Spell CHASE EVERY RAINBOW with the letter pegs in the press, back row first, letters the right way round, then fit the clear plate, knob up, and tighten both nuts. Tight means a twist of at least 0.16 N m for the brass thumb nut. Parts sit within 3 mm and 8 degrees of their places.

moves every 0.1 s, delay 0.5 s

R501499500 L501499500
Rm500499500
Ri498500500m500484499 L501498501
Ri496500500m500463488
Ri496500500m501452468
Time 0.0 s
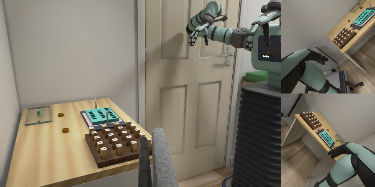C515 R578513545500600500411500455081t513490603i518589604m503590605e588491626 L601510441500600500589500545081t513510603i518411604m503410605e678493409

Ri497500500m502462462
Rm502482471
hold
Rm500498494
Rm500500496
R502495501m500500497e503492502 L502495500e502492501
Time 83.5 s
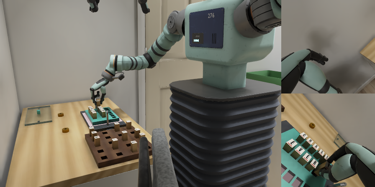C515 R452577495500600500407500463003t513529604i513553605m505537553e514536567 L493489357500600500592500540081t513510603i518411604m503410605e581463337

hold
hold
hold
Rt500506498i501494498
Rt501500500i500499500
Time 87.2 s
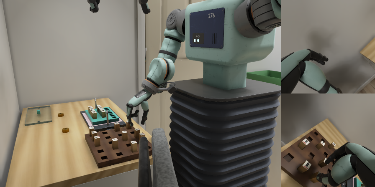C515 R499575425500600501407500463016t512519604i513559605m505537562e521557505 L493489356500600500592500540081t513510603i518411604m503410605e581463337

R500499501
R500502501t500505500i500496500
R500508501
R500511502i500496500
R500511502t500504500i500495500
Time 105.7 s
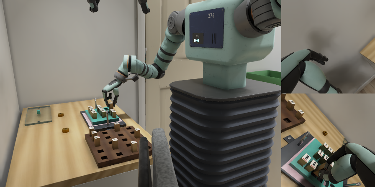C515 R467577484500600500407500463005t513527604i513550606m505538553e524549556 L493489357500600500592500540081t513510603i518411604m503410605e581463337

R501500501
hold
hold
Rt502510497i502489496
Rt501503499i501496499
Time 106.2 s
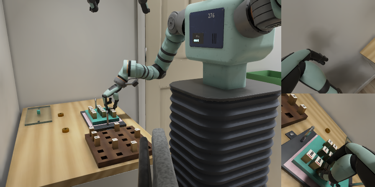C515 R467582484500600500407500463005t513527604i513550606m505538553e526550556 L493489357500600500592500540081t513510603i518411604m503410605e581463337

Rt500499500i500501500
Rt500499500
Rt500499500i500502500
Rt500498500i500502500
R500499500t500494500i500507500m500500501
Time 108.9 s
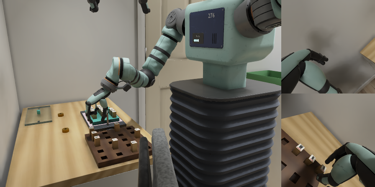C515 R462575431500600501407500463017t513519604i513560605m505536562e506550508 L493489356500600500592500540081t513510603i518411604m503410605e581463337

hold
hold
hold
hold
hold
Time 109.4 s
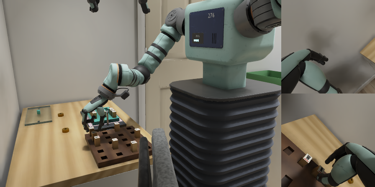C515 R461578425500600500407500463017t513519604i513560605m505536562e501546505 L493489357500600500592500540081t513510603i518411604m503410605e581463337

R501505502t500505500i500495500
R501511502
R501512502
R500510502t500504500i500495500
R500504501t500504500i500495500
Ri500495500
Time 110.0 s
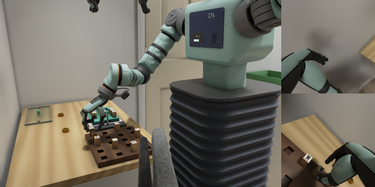C515 R461579425500600500407500463017t513519604i513560605m505536562e501546505 L493489357500600500592500540081t513510603i518411604m503410605e581463337

Rt500504500i501495500
R501497501t500502499i501497499
R501488501t500507498i501492498m500500498
R500476502t501512496i502488495m500500497
R500464504t501513495i502487495e495496497
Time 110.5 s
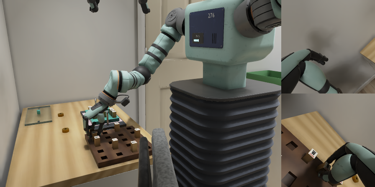C515 R461584425500600500407500463006t513526604i513553606m505536562e502547506 L493489357500600500592500540081t513510603i518411604m503410605e581463337

R501458509t501514495i502487495m500500497e495496499
R502465524m500500497e499502511
R503478540e504507526
R504490550m500500497e507509537
R504496553
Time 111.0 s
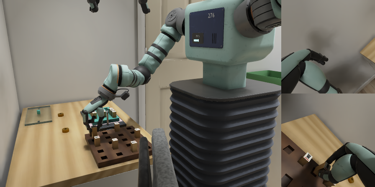C515 R461577425500600500407500463004t513527604i513550605m505537560e502547506 L493489356500600500592500540081t513510603i518411604m503410605e581463337

R504499553
R503500552m500500498
R503500553
R504500553
R504500553t502513496m500501498e515489550
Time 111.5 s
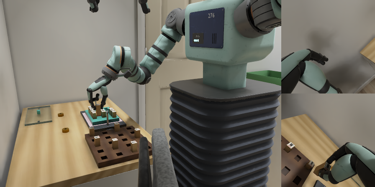C515 R462564443499600499407499463004t513527604i513550605m506537557e503549516 L493489357500600500592500540081t513510603i518411604m503410605e581463337

R504502551
R504512543
R503523533
R502525518
R501520506
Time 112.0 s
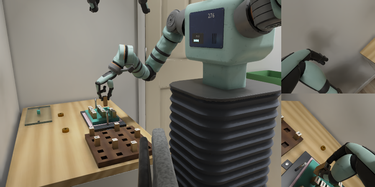C515 R464564472499600499407499463004t513527604i513550605m506537554e511550542 L493489357500600500592500540081t513510603i518411604m503410605e581463337

R501511501
hold
hold
hold
hold
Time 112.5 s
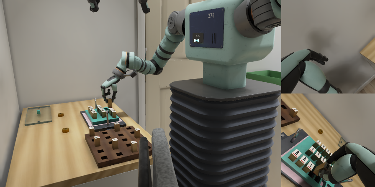C515 R465574489500600500407500463005t513527604i513550605m506538553e522545562 L493489357500600500592500540081t513510603i518411604m503410605e581463337

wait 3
R500503500
R499507500
R499508501
R500508501
R501509500
R502508500
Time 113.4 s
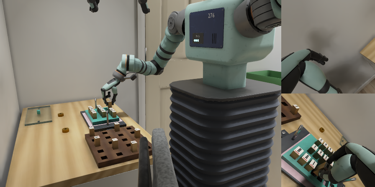C515 R465576489500600500407500463005t513527604i513550605m506538553e523545562 L493489357500600500592500540081t513510603i518411604m503410605e581463337

R501504500
hold
hold
R501499501t501510497i502491497
Rt500504499i500497499
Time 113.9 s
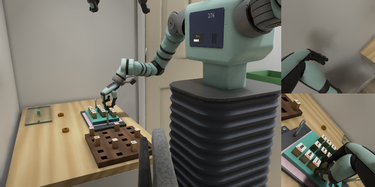C515 R464581489500600500407500463005t513527604i513550605m506538553e524546562 L493489357500600500592500540081t513510603i518411604m503410605e581463337

Rt500499500i500501500
Rt500498500
Rt500498500i500501500
Rt500498500i500502500
Rt500494500i500507500m500500501
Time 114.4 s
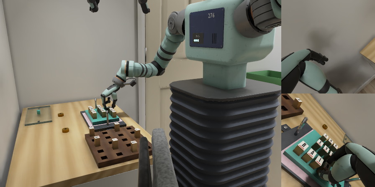C515 R465583489500600500407500463005t513527604i513550605m506538553e525546562 L493489357500600500592500540081t513510603i518411604m503410605e581463337

Rm500500502
Rt500496500m500499506
Rm500500505
R501497500m500500505
R501488500m500500505
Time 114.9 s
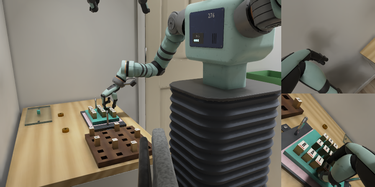C515 R465583489500600500407500463008t513524604i513553605m506538553e525546562 L493489357500600500592500540081t513510603i518411604m503410605e581463337

R501478498
R505472488m500500502
R510473476m500500501
R514483464
R517494456
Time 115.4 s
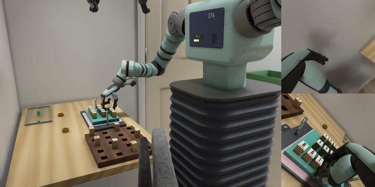C515 R465582489500600500407500463016t513519604i513559605m506537558e525546562 L493489357500600500592500540081t513510603i518411604m503410605e581463337

R519498453
R519498452e496514454
R519498453e497510454
R518499454e500508454
R518499453e501505455
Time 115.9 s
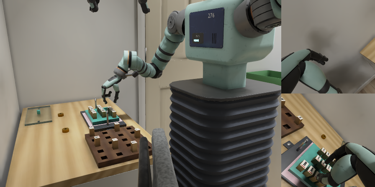C515 R468571479500600500407500463016t513519604i513559605m506537562e520550552 L493489357500600500592500540081t513510603i518411604m503410605e581463337

R519498453e495499459
R519498454e484492464
R518499454e484489464
R518501455e493491462
R518504455e500491462
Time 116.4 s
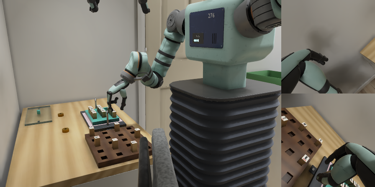C515 R478571452500600500407500463016t513519604i513559605m506537562e519557526 L493489357500600500592500540081t513510603i518411604m503410605e581463337

R517510457e502491465
R516513462e496487470
R512512472e489486479
R507510483e488488487
R502505493e492493494
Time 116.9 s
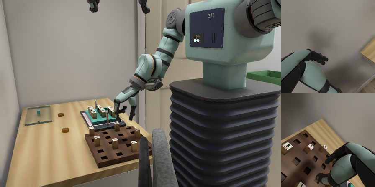C515 R488571425499600501407500463016t513519604i513559605m506537562e514554504 L493489356500600500592500540081t513510603i518411604m503410605e581463337

R500500499
hold
hold
R501505502t500502500i500498500
R501512502t500504500i500496500
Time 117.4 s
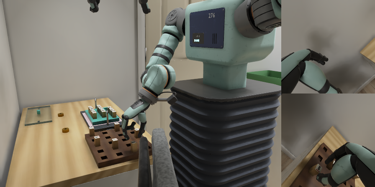C515 R495578406499600501407500463016t513519604i513559605m506537562e512548489 L493489356500600500592500540081t513510603i518411604m503410605e581463337

R500512502
R500509502t500504500i500496500
R501505501t500503500i500496500
R501500501t500503500i500496500
Rt500503500i500495500
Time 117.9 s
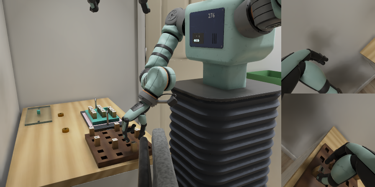C515 R496579406500600500407500463016t513519604i513559605m506537562e511547489 L493489357500600500592500540081t513510603i518411604m503410605e581463337

R500496501t499503500i500495500
R500487501t500499500i500499500
R501475502t500504499i501495498m500500499
R499462505t501510497i502490496m500500497e494495497
R497455511t501514496i502488495e489493499
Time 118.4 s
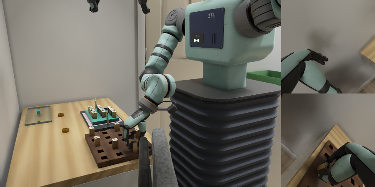C515 R496584406500600500407500463008t513525604i513553605m506537562e511547489 L493489357500600500592500540081t513510603i518411604m503410605e581463337

R491466527m500500497e492501513
R485481542m500500497e495509530
R482492550e494511540
R481497552t502513496m500500497e493508544
R481499552e498508545
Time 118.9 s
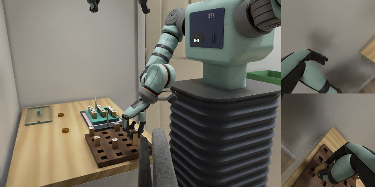C515 R495574407500600500407500463006t513525604i513550605m506537561e511547489 L493489356500600500592500540081t513510603i518411604m503410605e581463337

R482500552
R482500552m500500498
R481499552
R481499552e495488553
R481500552m500500498
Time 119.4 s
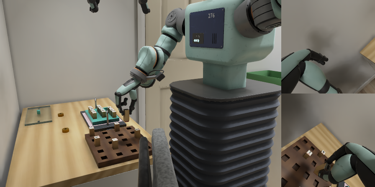C515 R487564428500600499407499463005t513526604i513550605m506537557e507550506 L493489357500600500592500540081t513510603i518411604m503410605e581463337

R481500552
R482499552
R482499551
R483501549
R485511543
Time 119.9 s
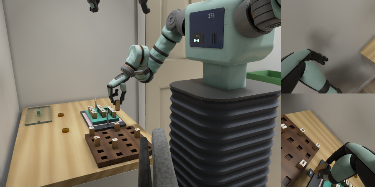C515 R477564456500600499407500463005t513526604i513550605m506537555e506549534 L493489357500600500592500540081t513510603i518411604m503410605e581463337

R488522534
R494524519
R499521506
R501512501
hold
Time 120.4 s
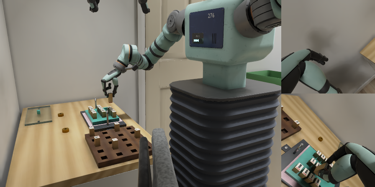C515 R466565485500600499407500463005t513526604i513550605m506537553e510536564 L493489357500600500592500540081t513510603i518411604m503410605e581463337

hold
hold
R500503501
R500507501
R501508500
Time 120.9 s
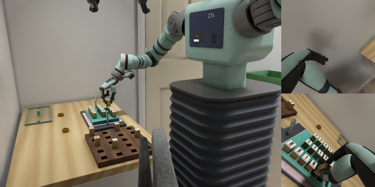C515 R463576494500600500407500463005t513526604i513550605m506537553e517534570 L493489357500600500592500540081t513510603i518411604m503410605e581463337

R501508500
R501509500
R501508501
R501504501
hold
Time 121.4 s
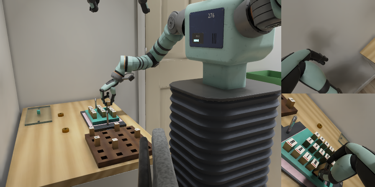C515 R463578494500600500407500463005t513526604i513550605m506537553e518535570 L493489357500600500592500540081t513510603i518411604m503410605e581463337

hold
Rt501510497i502491497
Rt500503499i500497499
Rt500499500i500501500
R500499500
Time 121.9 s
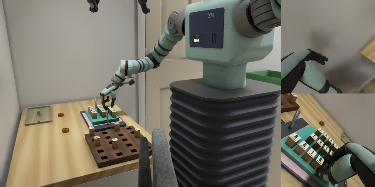C515 R463583494500600500407500463005t513527604i513550605m506537553e519537569 L493489357500600500592500540081t513510603i518411604m503410605e581463337

Rt500498500i500502500
Rt500498500i500502500
Rt500494500i500506500m500500501
Rt500495500i500506500m500499505
Rm500500505
Rm500500505
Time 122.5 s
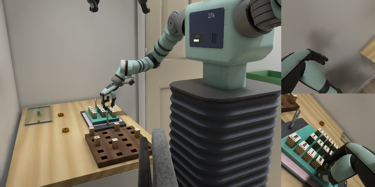C515 R463583494500600500407500463007t513525604i513552605m506537553e519537569 L493489357500600500592500540081t513510603i518411604m503410605e581463337

R501497500i500501500m499500505
R501486500i500501500
R501476498
R499473485m500500502
R497475469
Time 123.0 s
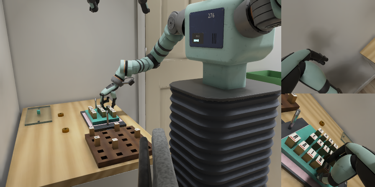C515 R463583494500600500407500463015t513520604i513558605m506536557e519537569 L493489357500600500592500540081t513510603i518411604m503410605e581463337

R496484456
R495493449e474516452
R496497446
R496499446
R496500447
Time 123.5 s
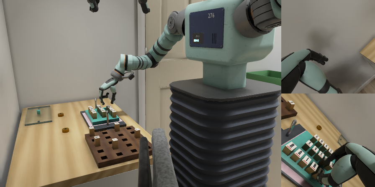C515 R462574491500600500407500463016t513519604i513560605m505536562e515536568 L493489357500600500592500540081t513510603i518411604m503410605e581463337

R496503447
R496509450
R496513455
R497513466e493496470
R498511478
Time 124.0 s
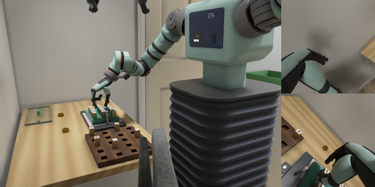C515 R459571463500600500407500463016t513519604i513560605m505536562e503544542 L492489357500600500592500540081t513510603i518411604m503410605e581463337

R499506490
hold
hold
hold
hold
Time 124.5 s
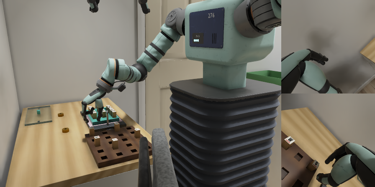C515 R457576437500600501407500463016t513519604i513560605m505536562e498545517 L493489356500600500592500540081t513510603i518411604m503410605e581463337

hold
R500499501
hold
hold
R500505502t500502500i500499500
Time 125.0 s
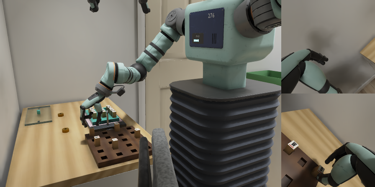C515 R456578434500600500407500463016t513519604i513560605m505536562e498545515 L493489357500600500592500540081t513510603i518411604m503410605e581463337

R500511502t500504500i500497500
R501512502
R501509501t500503500i500497500
R501505501t500503500i500497500
Rt500503500i500497500
Ri500497500
R500496501t500503500i500497500
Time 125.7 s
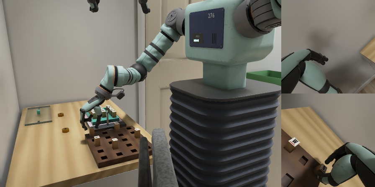C515 R456582434500600500407500463013t513521604i513558605m505536562e498545515 L493489357500600500592500540081t513510603i518411604m503410605e581463337

R500487501t500503500i500496500
R501476501
R501464504t500499500i499500500
R501457509t500504499i500496499m500500499e493494501
R502466524t500510497i501491497m500500497e496496515
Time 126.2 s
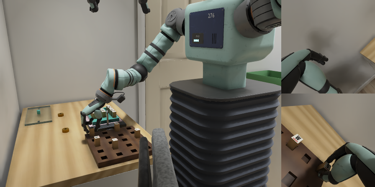C515 R456584434500600500407500463007t513525604i513554605m505536562e499546515 L493489357500600500592500540081t513510603i518411604m503410605e581463337

R503479541t501513496i502488496e502501531
R503490550m500500497e506502541
R503497553t501512496i502488496m500500497
R504499553
R504499552m500500497
